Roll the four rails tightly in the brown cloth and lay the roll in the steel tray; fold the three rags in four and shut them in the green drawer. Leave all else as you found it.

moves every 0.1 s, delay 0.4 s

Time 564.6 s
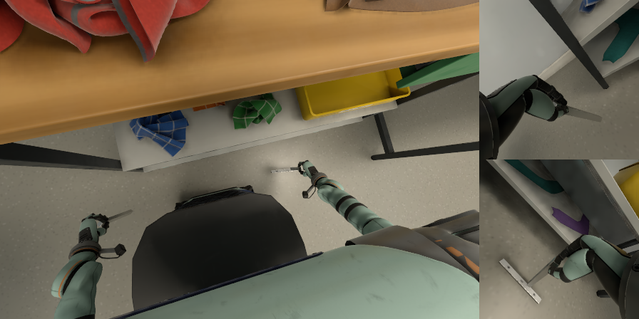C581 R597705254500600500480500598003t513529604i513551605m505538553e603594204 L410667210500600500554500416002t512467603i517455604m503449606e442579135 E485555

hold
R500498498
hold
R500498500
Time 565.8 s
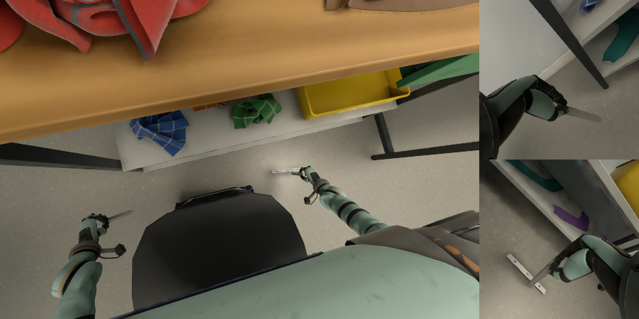C581 R599706248496600500483500599003t513529604i513551605m505538553e603593203 L410667210500600500554500416002t512467603i517455604m503449606e442579135 E485555

R502501500499502504500
R501501500499502504500
R501501500499503504500
R502501500499503504500
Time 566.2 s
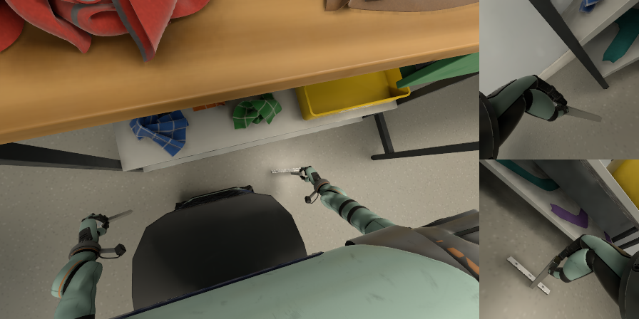C581 R599707249490599499488499599003t513529604i513551605m505538553e604594206 L410667210500600500554500416002t512467603i517455604m503449606e442579135 E485555

R502501500499502504500
R501500501500501503500
R500498500500501501500
hold
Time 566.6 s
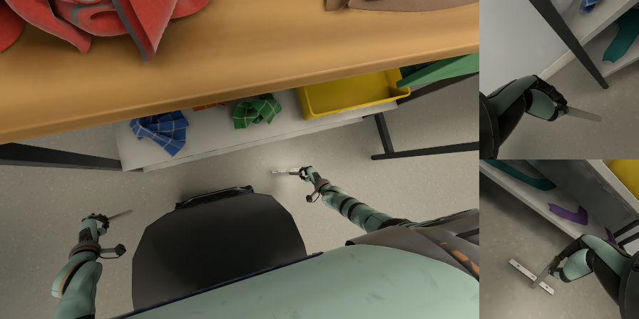C581 R599708249483599499492500600003t513529604i513551605m505538553e604595210 L410667210500600500554500416002t512467603i517455604m503449606e442579135 E485555

hold
hold
hold
hold
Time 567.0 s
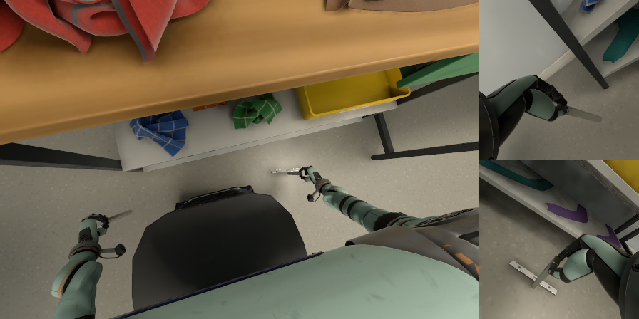C581 R599709249479598498494500600003t513529604i513551605m505538553e603596213 L410667210500600500554500416002t512467603i517455604m503449606e442579135 E485555

hold
hold
hold
hold
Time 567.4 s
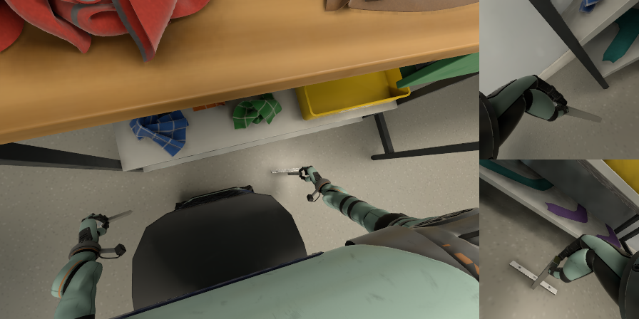C581 R599709249479598498494500600003t513529604i513551605m505538553e603596213 L410667210500600500554500416002t512467603i517455604m503449606e442579135 E485555

hold
hold
hold
hold
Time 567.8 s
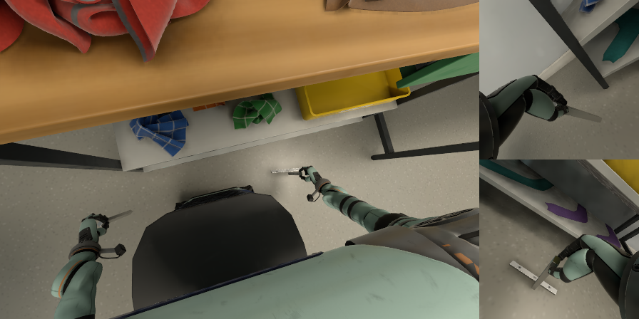C581 R599709249479598498494500600003t513529604i513551605m505538553e603596213 L410667210500600500554500416002t512467603i517455604m503449606e442579135 E485555

R499499500i503484494
R498499500
R497498500
R497498499
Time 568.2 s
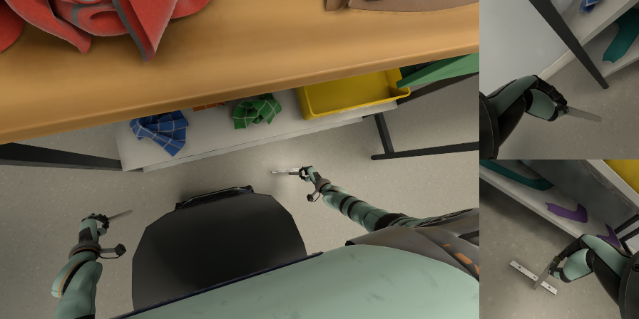C581 R599709249479598498494500600003t513529604i513551605m505538553e603596213 L410667210500600500554500416002t512467603i517455604m503449606e442579135 E485555

R498499499
R498499500
R497498500
hold
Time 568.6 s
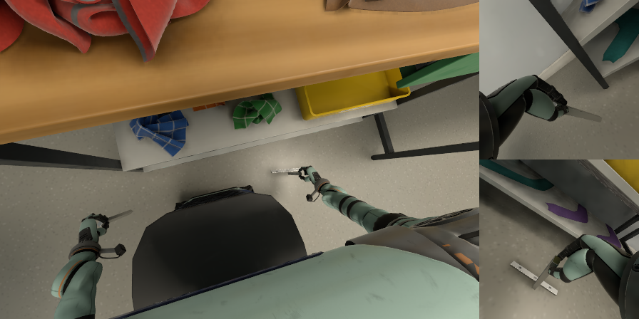C581 R599709249479598498494500600003t513529604i514551605m505538553e603596213 L410667210500600500554500416002t512467603i517455604m503449606e442579135 E485555

R498499499
R497499500
hold
hold
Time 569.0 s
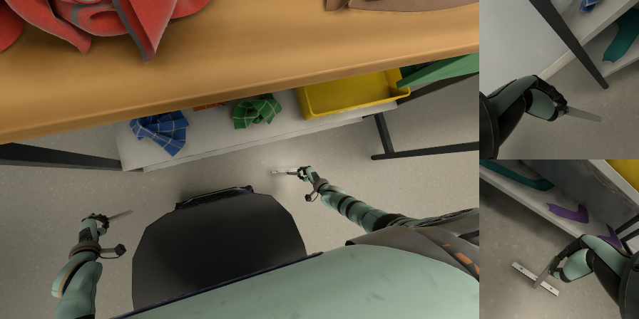C581 R598709249479598498494500600003t513529604i514551605m505538553e602596212 L410667210500600500554500416002t512467603i517455604m503449606e442579135 E485555

hold
hold
hold
hold
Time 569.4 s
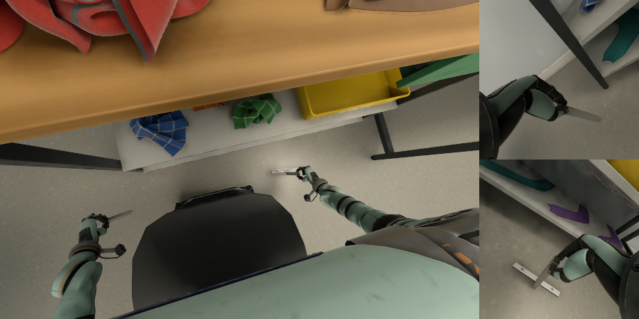C581 R597709249479598498494500600003t513529604i514551605m505538553e602597212 L410667210500600500554500416002t512467603i517455604m503449606e442579135 E485555

R499499499
hold
R500499500
R500500500
hold
R500501500
hold
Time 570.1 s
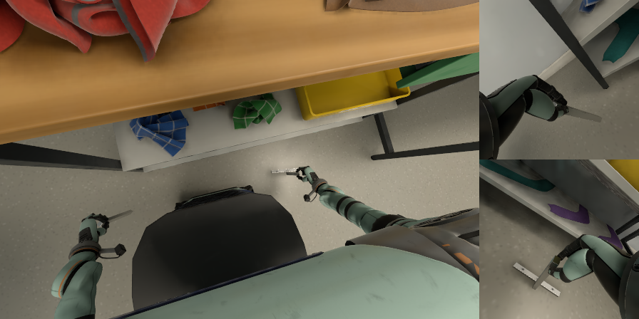C581 R597710249479598498494500600003t513529604i514551605m505538553e602597212 L410667210500600500554500416002t512467603i517455604m503449606e442579135 E485555

R500501499
R500502499
R501502500
R502501500
